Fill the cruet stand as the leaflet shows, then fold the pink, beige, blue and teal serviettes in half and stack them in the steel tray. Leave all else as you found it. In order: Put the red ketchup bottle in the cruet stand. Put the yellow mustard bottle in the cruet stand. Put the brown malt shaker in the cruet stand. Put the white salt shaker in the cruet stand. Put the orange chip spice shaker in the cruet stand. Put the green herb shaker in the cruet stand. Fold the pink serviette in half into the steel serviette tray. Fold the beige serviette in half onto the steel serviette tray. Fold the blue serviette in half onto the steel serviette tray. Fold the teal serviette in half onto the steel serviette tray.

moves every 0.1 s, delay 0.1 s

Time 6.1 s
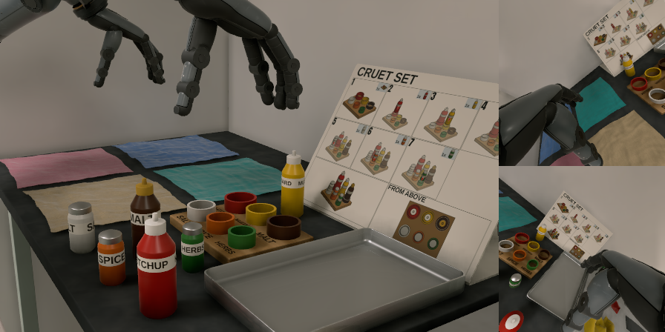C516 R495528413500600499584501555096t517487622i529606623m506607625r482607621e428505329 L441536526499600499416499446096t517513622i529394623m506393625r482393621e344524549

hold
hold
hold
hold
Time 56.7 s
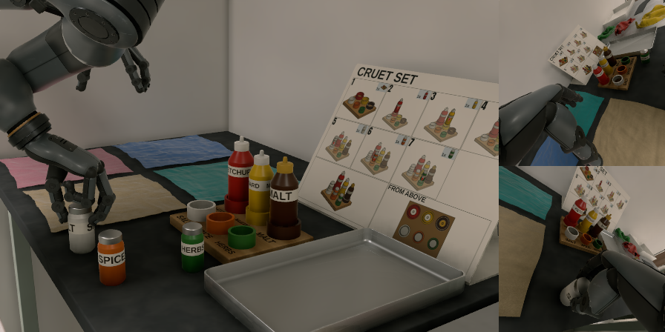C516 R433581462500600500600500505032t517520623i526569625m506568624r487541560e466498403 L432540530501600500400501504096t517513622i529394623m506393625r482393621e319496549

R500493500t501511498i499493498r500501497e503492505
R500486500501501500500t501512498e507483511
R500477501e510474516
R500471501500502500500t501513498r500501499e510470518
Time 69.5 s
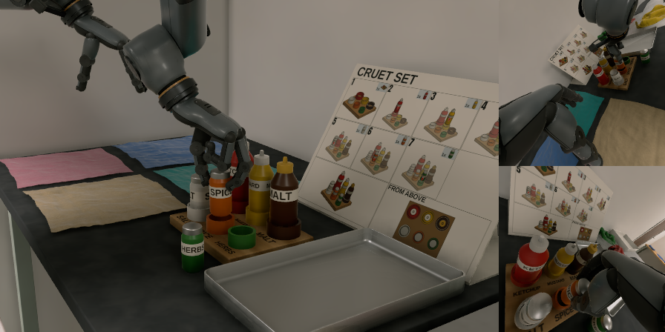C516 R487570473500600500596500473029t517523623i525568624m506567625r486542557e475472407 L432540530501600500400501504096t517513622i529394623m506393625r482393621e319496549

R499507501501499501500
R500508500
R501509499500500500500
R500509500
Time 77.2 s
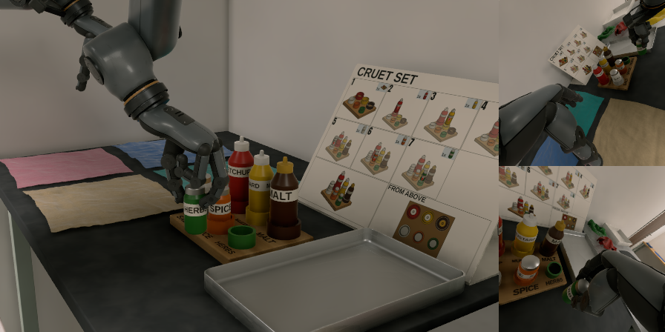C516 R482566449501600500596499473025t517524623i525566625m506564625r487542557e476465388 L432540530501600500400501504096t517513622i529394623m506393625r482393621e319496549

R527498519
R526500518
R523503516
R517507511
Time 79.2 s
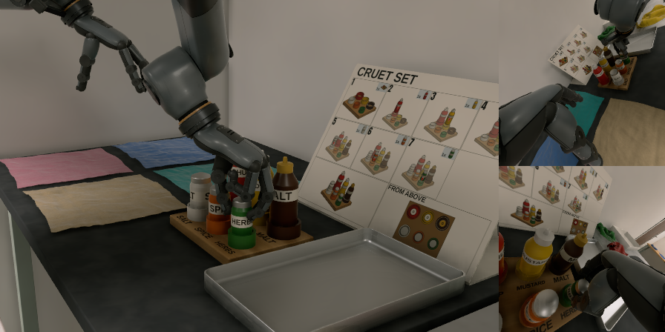C516 R497577459500600500597500474025t517524623i525566625m506564625r487542557e476473396 L432540530501600500400501504096t517513622i529394623m506393625r482393621e319496549

hold
hold
Rt500511498i500495499m500495499r500501499
Rt500504500i500498500m500498500r500501500
Rt500499500i500501500m500501500r500499500
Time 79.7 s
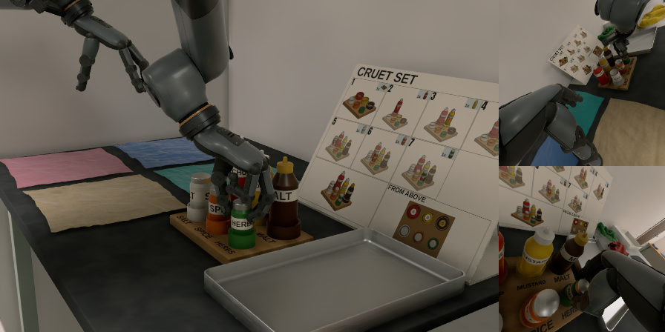C516 R497578459500600501597501474026t516524624i525567625m506565625r486543557e476473396 L432540530501600500400501504096t517513622i529394623m506393625r482393621e319496549

Ri500501500r500499501
Rt501498500i500502500m500502500
Rt500498500i500502500m500502500
Rt500495500i501506500m500507500r500500501
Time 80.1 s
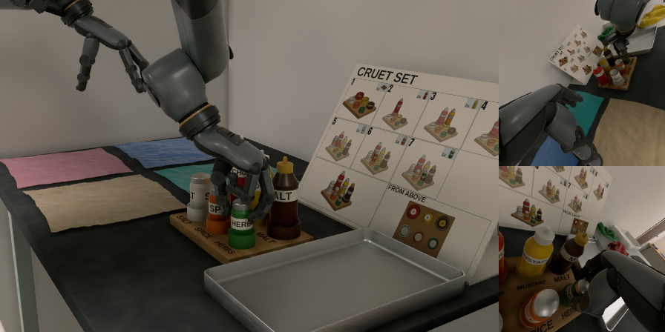C516 R497578459500600501597501474030t516521624i525569625m506567625r487542557e476473396 L432540530501600500400501504096t517513622i529394623m506393625r482393621e319496549

Rt500492500i501510500m500512500r500499505
Rt500495500i501508500r500499505
Rr500499506
Rm500502499r500499505
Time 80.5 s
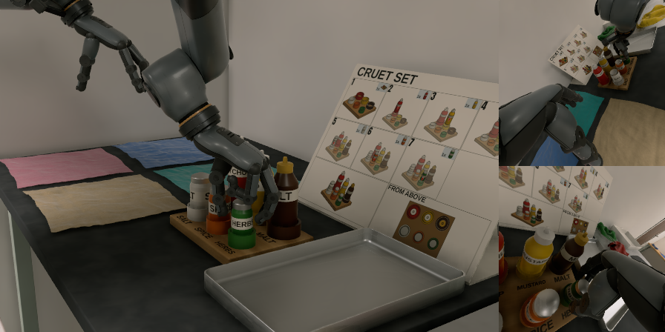C516 R497578459500600501597501474047t516515624i526578625m506578625r487541563e476473396 L432540530501600500400501504096t517513622i529394623m506393625r482393621e319496549

Rm500500499
Rr500500502
hold
hold
R499494500
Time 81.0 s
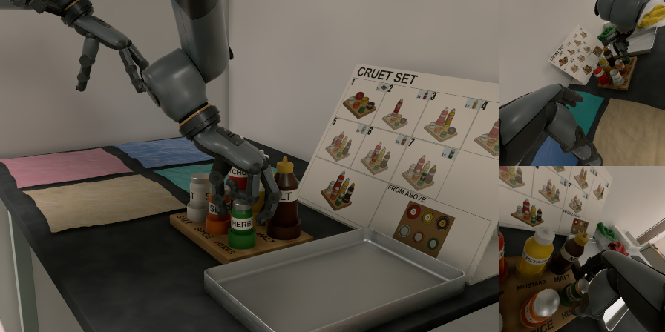C516 R497578459500600501597501474047t516515624i526578625m506578624r487540566e476473396 L432540530501600500400501504096t517513622i529394623m506393625r482393621e319496549

R499486500
R500477500
R500470500
R498465500
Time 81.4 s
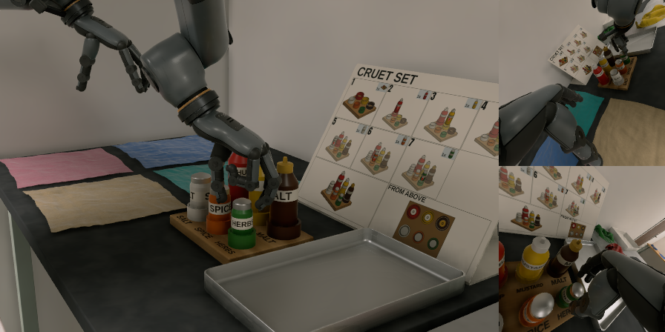C516 R496569459500600501597500474047t516515624i526578625m506578624r487540566e476467394 L432540530501600500400501504096t517513622i529394623m506393625r482393621e319496549

R495463500
R490464501
R485467502
R486472502
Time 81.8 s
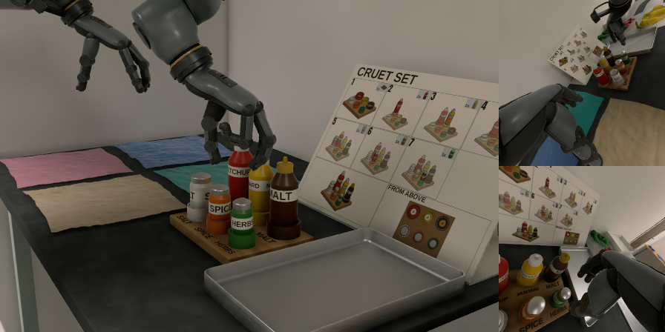C516 R492552459500600501597500474047t516515624i526578625m506578624r487540566e476459389 L432540530501600500400500504096t517513622i529394623m506393625r482393621e319496549

R489478501
R493486500
R496492501
R498496501
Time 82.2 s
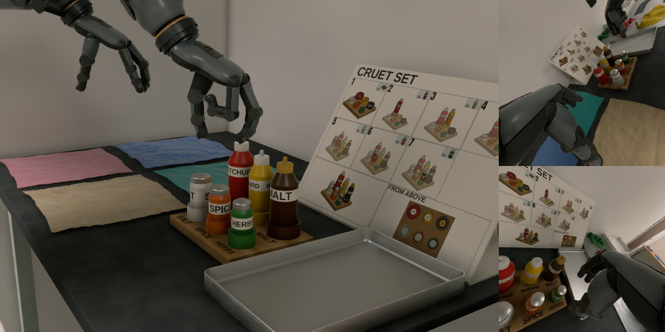C516 R489546459500600501597500474047t516515624i526578625m506578624r487540566e476455388 L432540530501600500400501504096t517513622i529394623m506393625r482393621e319496549

R499499500
hold
hold
R500500500
Le500513492
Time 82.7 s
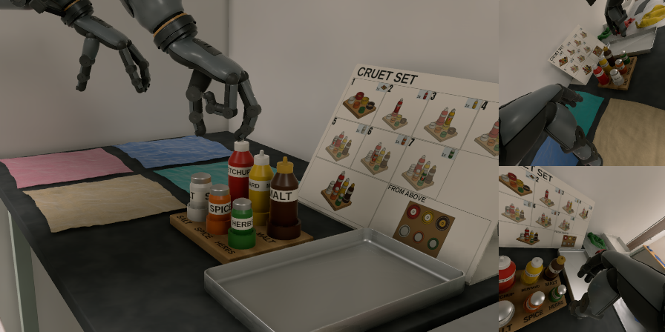C516 R489546460500600500597500474047t516515624i526578625m506578624r487540566e476455388 L432540530501600500400501504096t517513622i529394623m506393625r482393621e319496549

Le501528483
Le502535477
Le504536474
L500500500e507534472
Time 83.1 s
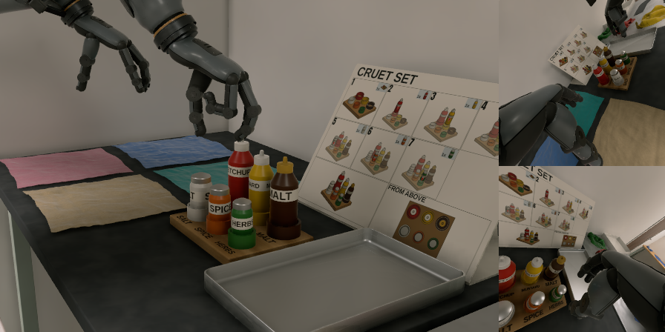C516 R489546460500600500597500474047t516515624i526578625m506578624r487540566e476455388 L432540530501600500400501505096t517513622i529394623m506393625r482393621e320510540

Le509532471
L500500500501499501500e511530469
Le513528467
L500500500e514526466
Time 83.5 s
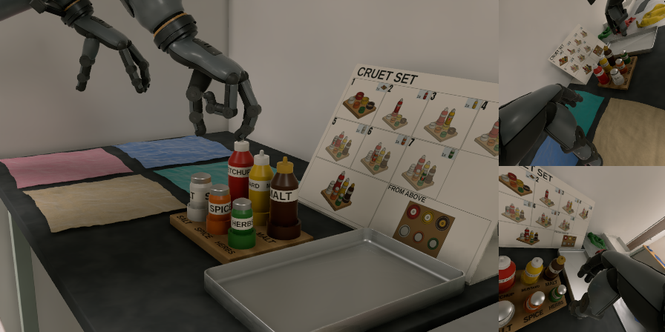C516 R489546460500600500597500474047t516515624i526578625m506578624r487540566e476455388 L432540530500600500400500504096t517513622i529394623m506393625r482393621e324523526

Le516524465
Le515518470
L500500500
hold
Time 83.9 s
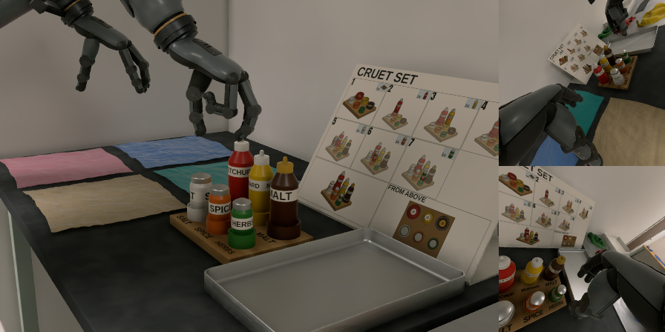C516 R489546459500600501597500474047t516515624i526578625m506578624r487540566e476455388 L432540530500600500400500504096t517513622i529394623m506393625r482393621e330530515

hold
hold
hold
hold
Lr501507501
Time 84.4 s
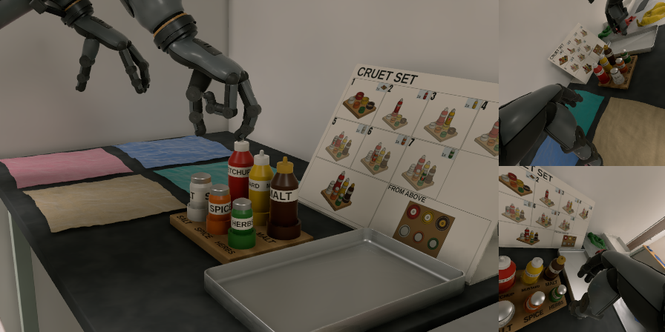C516 R489546460500600500597500474047t516515624i526578625m506578624r487540566e476455388 L432540530500600501400500504096t517513622i529394623m506393625r482393621e330530515

Lr503532498
Lr505561475
Lr504556450
Lr502532454
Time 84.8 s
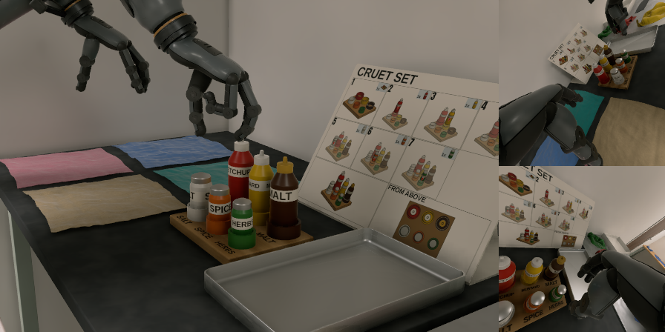C516 R489546460500600500597500474047t516515624i526578625m506578624r487540566e476455388 L432540530500600501400500504096t517513622i529394623m506393625r486443609e330530515

Lr500507474
Lr500501492
Lr500500495
R497499501500499500500i500501500m500501500 Lt500498500i500501500m500501500r500499496
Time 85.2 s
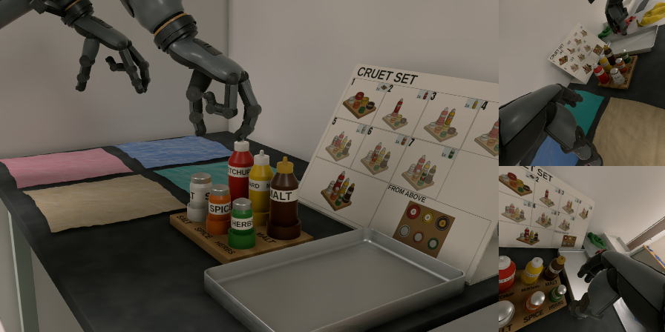C516 R489546460500600500597500474047t516515624i526578625m506578624r487540566e476455388 L432540530500600501400500504096t517513622i529394623m506393625r487461570e330530515

R491498504500498500500 L499499500t500494502i500503501m500503501r500500496
R484497508500496500500t501499500i500502500m500502500 L499499500500499500500t500496501i500503501m500504500r500499499
R477496512500494500500i500501500m500501500 L499499501
R470495515500493500500t500497500i500502500m500502500 L499499501499498500500t500497500i499505500m500503499
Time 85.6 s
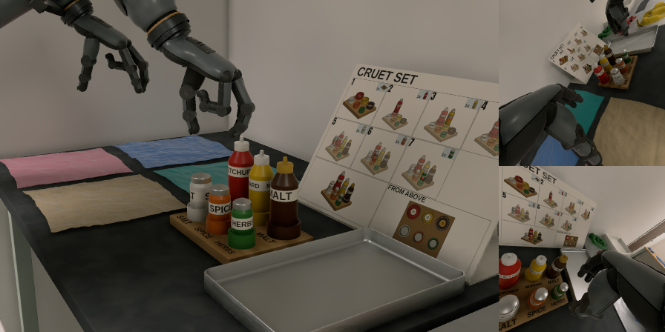C516 R482545463500600501598500480049t517514624i527580625m506580624r487540566e476455391 L432540530500600501400500504095t517508623i529397624m506397625r487460567e329530515

R465494517499491500500 L499498501499498500500m500499500
R461494519499490500500t500497500i500503500m500503500 L500498501500498500500t500490502i500504501m500504500r500500499
R459493520500490500500 L500498501500497500500t500498500i500501500m500502500r500501500
R459493520500490500500t500497500i500503500m500503500 L499498501t500495500i500505500m500508500
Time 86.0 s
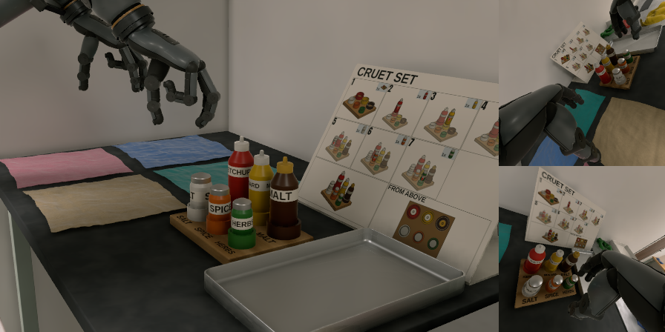C516 R468542469500600500600500492054t517512624i527582625m506582624r487540566e476455400 L432539530500600500400500501085t517502624i528402625m506399625r487459567e330530514

R459493520500490500500 L499498501500498500500i500503499m500505500
R461494519500490500500t500497500i500503500m500503500 L499498501500498500500t500496500i499507500m500509500
R467495516500491500500m500502500 L499498501500498500500t500496500m500505500r500499500
R474496513500493500500t500498500 L500499501500498500500t500496500i499506500m500505500
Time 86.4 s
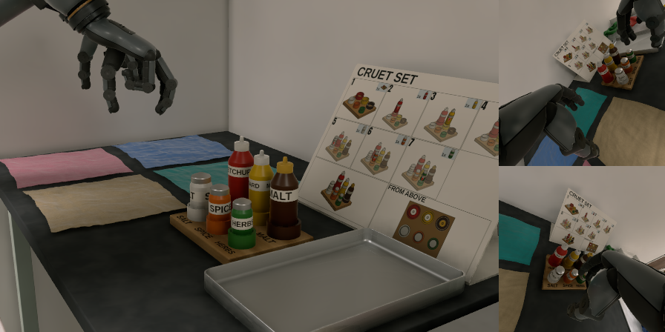C516 R449539478500600500600500508061t517509624i527585625m506585624r487540566e475456412 L432538531500600500400500497073t517498624i528409625m506408625r487460567e330530514

R481497509500495501500 Lt500496500i500504500m500505500
R488498505500497501500 Lt500496500i500503500
R495499502 L500499499t500493500i500503500m500503500r500500499
Lt499500500i500501500r500501500
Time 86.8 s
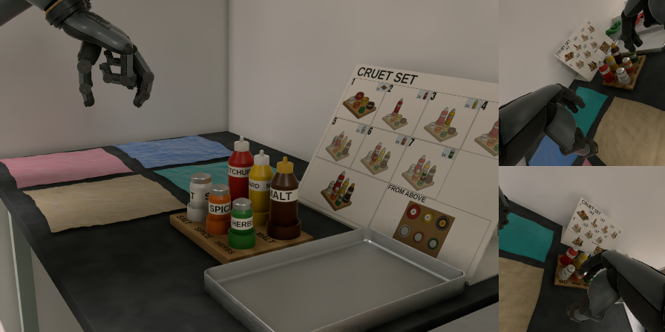C516 R444538481500600500599500513062t517508624i527586625m506586624r487540566e474457417 L432538531500600500400500496064t517494624i527413625m506413625r487459567e330531514

Lt500497500i500502500m500503500
Lt500501500i500499500m500501500
R500502500 L500502500
R500507500e500505501 L500508500i500499500m500499500r500499500e501509498
R500515500e500514501 L500515500e502518498
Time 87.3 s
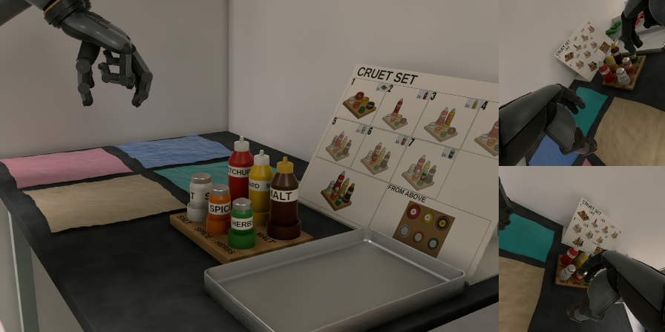C516 R444539481500600500599500513062t517508624i527586625m506586624r487540566e474457417 L432539531500600500400500496061t517492624i527414625m506415625r487460567e330532514

R500522500e500521501 L500522500e500522499
R500526500e500524501 L500526501e498521499
R500524500e500523501 L500525500e498521499
R500521500e500521500 L500522500e500521499
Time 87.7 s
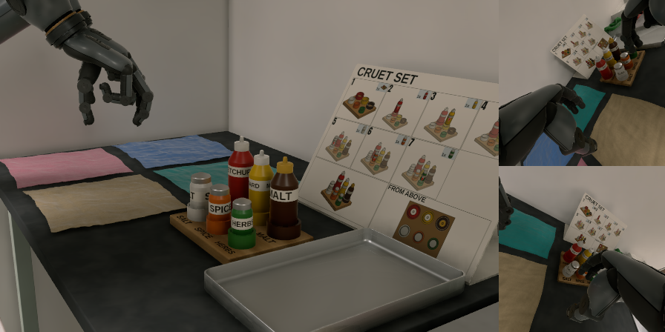C516 R444549481500600500599500513062t517508624i527586625m506586624r487540566e474467417 L432549531500600500400500496062t517492624i527414625m506414625r487459567e330541513

R500519500e500520500 L500519500e501521500
R500518499e500520500 L499518500e501521501
R500514500e500517499 L500513499e502520502
L500506500
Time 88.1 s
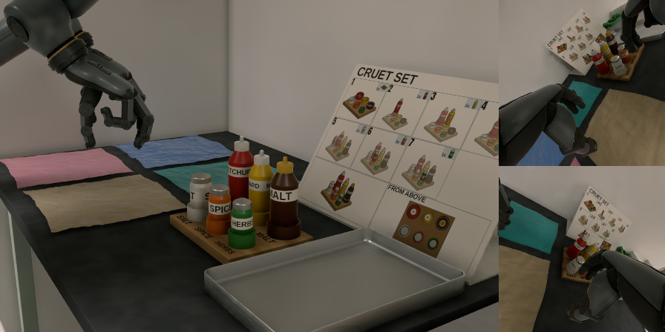C516 R444558481500600500599500513062t517508624i527586625m506586624r487540566e474476417 L432558531500600500400500496062t517492624i527414625m506414625r487459567e330550513

hold
hold
hold
hold
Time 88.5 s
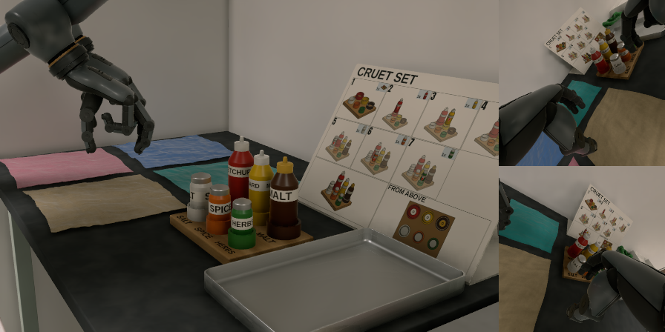C516 R444558481500600500599500513062t517508624i527586625m506586624r487540566e474476417 L432558531500600500400500496062t517492624i527414625m506414625r487459567e330551513

B500500501
B500500508
B500500521
L499500500 B500500538
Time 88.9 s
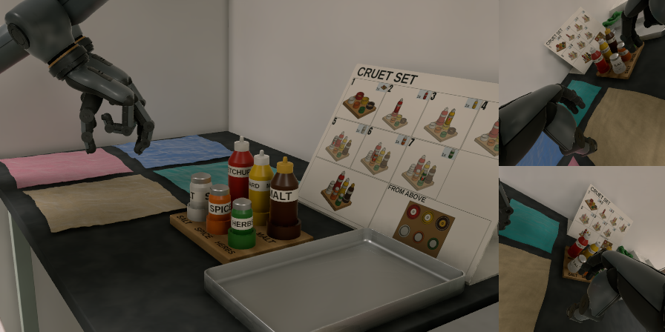C516 R443558483500600500599500516062t517508624i527586625m506586624r487540566e474476420 L429558532500600500400500493062t517492624i527414625m506414625r487459567e328551513

B500500552
L498500502 B500500563
R499500501 L498500501500499500500 B500500569
R499500501 L499500500 B500500572
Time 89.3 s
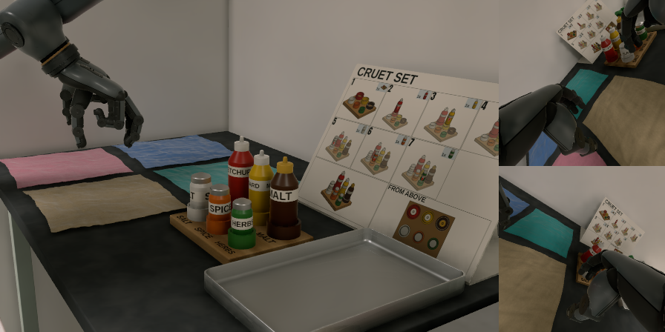C516 R434558496500600500595500530062t517508624i527586625m506586624r487540566e474476441 L413558543500600500402500478062t517492624i527414625m506414625r487459567e314551507

B500500572
B500500569
B500500562
B500500552
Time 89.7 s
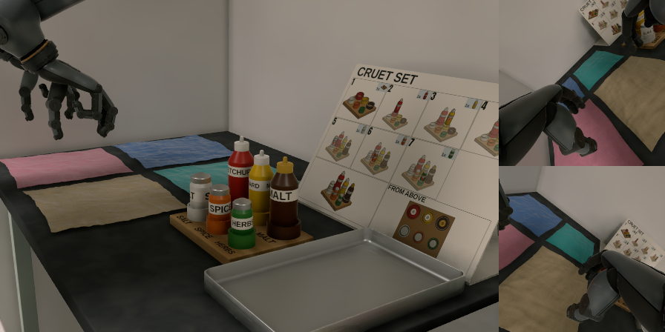C516 R416558512500600500586500552062t517508624i527586625m506586624r487540566e469476465 L385558553500600500410500456062t517492624i527414625m506414625r487459567e299551496

R501500499 B500500539
L502500499 B500500525
B501500510
R502500499 L502500499500501500500 B510500501
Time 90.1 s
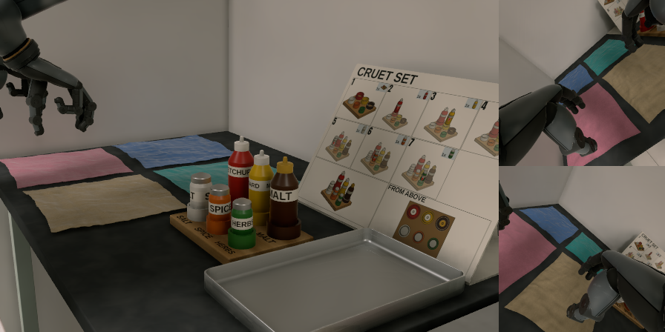C516 R409558517500600500581500559062t517508624i527586625m506586624r487540566e466476475 L374558555500600500414500448062t517492624i527414625m506414625r487459567e294551491

B524500498
L502501503 B539500499
B548500499
B550500500
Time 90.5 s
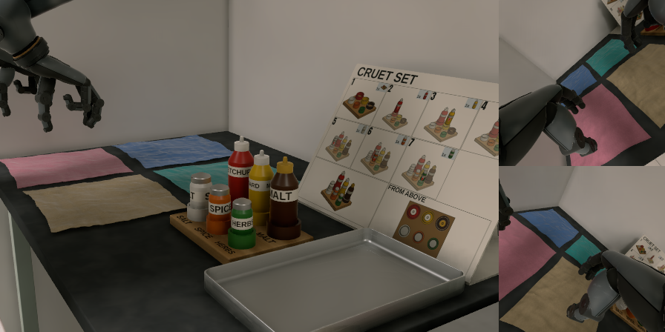C516 R415558527500600500581500559062t517508624i527586625m506586624r487540566e473476487 L381558565500600500414501449062t517492624i527414625m506414625r487459567e301551505

B544500500
B532500500
B515500500
hold
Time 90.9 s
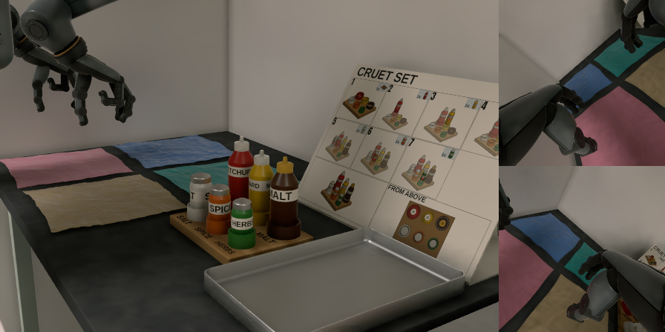C516 R424559543500600499581501558062t517508624i527586625m506586624r487540566e480476500 L390559581500600499414500449062t517492624i527414625m506414625r487459567e308551517

hold
hold
hold
hold
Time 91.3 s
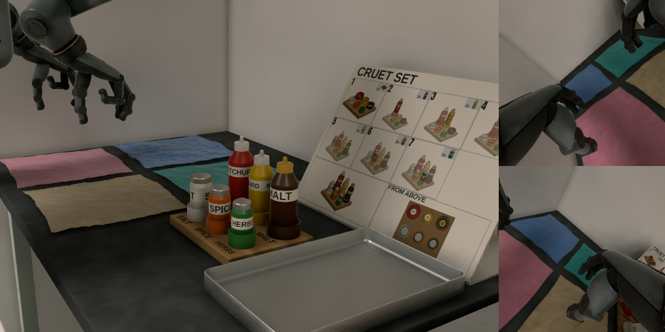C516 R423558541500600500581500558062t517508624i527586625m506586624r487540566e480476499 L389558580500600500414500449062t517492624i527414625m506414625r487459567e308551517

hold
hold
hold
hold
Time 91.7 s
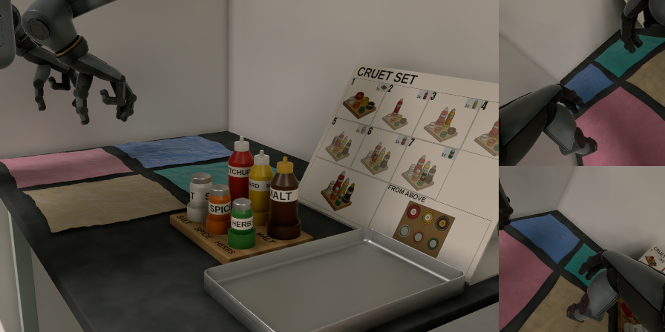C516 R423558542500600500581500558062t517508624i527586625m506586624r487540566e480476499 L389558580500600500414500449062t517492624i527414625m506414625r487459567e308551517

R496505503501499501500 L499505503501500501500i500501500
R491510506t500501500i500499500m500499500 L497510507t500499500i500502500m500501500
R486514509502499502500t500504500m500498500 L495515510502499501500t500497500m500502500r500500499
R482518512503498502500t500502500 L493518512504499502500t500499500i500502500r500501500
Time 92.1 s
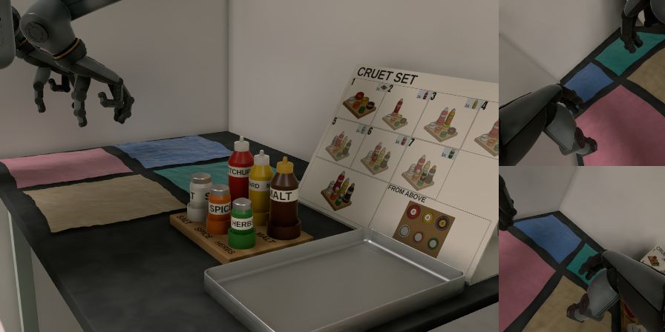C516 R420562544498600501580501560060t517509624i527585625m506585624r487540566e478479502 L388562583499600502414500449060t517491624i527415625m506415625r487459567e307551516

R480521513504497502500t500502500i500499500 L493521513504499503500t500497500m500502500
R479521514504497503500t500506500i500496500m500496500r500500498 L493521515504499503500t500492500i500504500m500504500r500500498
R479521514504497503500t500500499i500501500m500499500r500500501 L493521515504499502500t500499500i500501500m500501500r500499500
R480522514504497503500t500504500i500498500m500497500r500500499 L493522514504499502500t500495500i500503500m500503500r500500499
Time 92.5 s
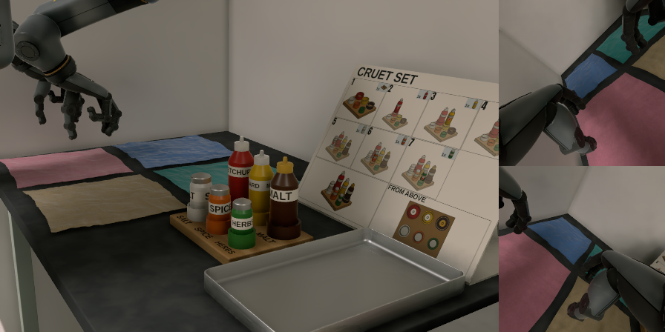C516 R412570550495600506578501563054t517512624i527583625m506582624r487540566e471486507 L385570588495600507415499447052t517487624i527418625m506418625r487460566e305550515

R482524512504498503500t500499500m500500501r500500501 L494524512504499502500t500502500i500500499m500499500r500500501
R486525509503498502500t500499500m500500501 L495525510503499502500i500500499m500499500
R492525506m500501500 L497525506i500499500m500499500
R497523503 L499523502501500500500
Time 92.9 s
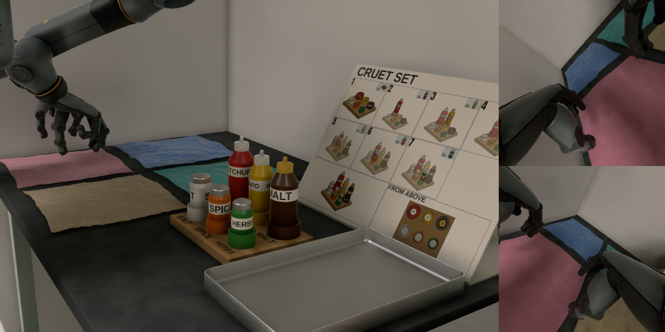C516 R404580555491599510576500565054t517512624i527582625m506582625r487540566e465493510 L383580594492599511416499446053t517487624i527418624m506418625r487460566e304550514

R499517501 L500517500
R499510500 L500510500
R500505500 L499505500
R500501500
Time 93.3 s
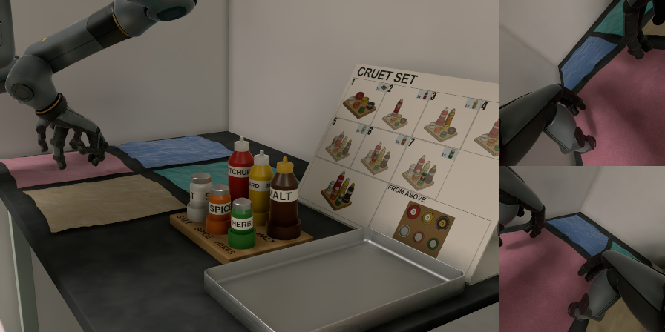C516 R404587555491599510576500565055t517511623i527582625m506582625r487540567e463496510 L383587594492599512416500446054t517488624i527418625m506418625r487460567e304550513

L500500500
hold
R500500500
R499502499 L500502500
R499504499 L499504499
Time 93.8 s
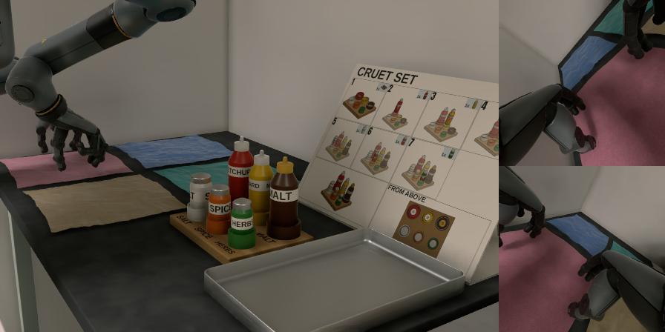C516 R404587555491599510576500565055t517511623i527582625m506582625r487540567e463497510 L383587594493599512416500446054t517488624i527418625m506418625r487460567e304550513

R498506499 L499506499
R498507499 L499506499
R498506499 L500505500
R498504499 L500504500
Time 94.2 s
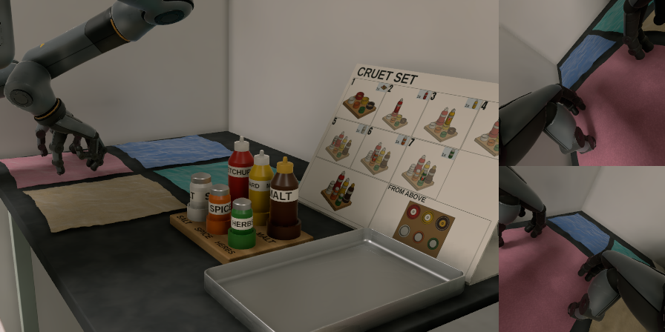C516 R403590555491599510576500565055t517511623i527582625m506582625r487540567e462498511 L382590594493599511416500446054t517488624i527418625m506418625r487460567e304551512

R499502499
hold
hold
R500501500 L500501500
R500503500 L500502500
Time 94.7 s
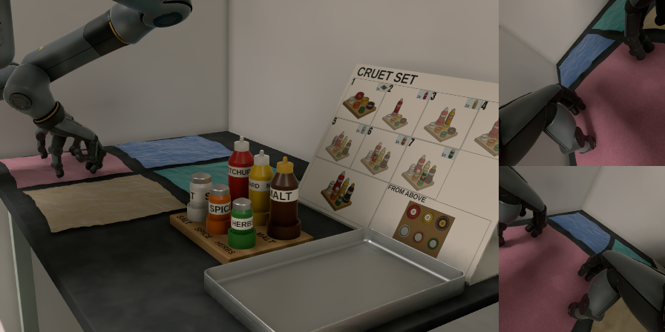C516 R403591555491599510576500565055t517511623i527582625m506582625r487540567e461499511 L382591594493599512416500446054t517488624i527418625m506418625r487460567e304551512

L500502499
hold
L500500500
hold
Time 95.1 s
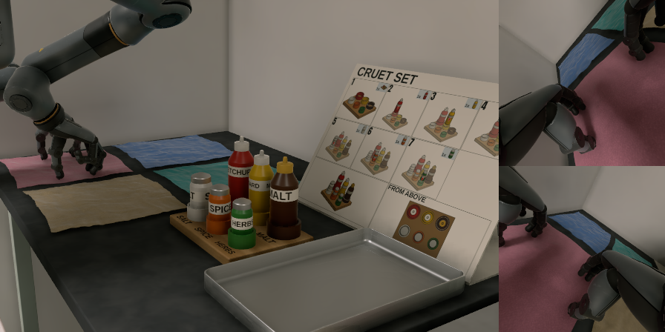C516 R403592555491599510576500565055t517511623i527582625m506582625r487540567e461499511 L382591594493599512416500446054t517488624i527418625m506418625r487460567e304551511

hold
R500501500 L500501500
R500503500 L500502500
L500502500
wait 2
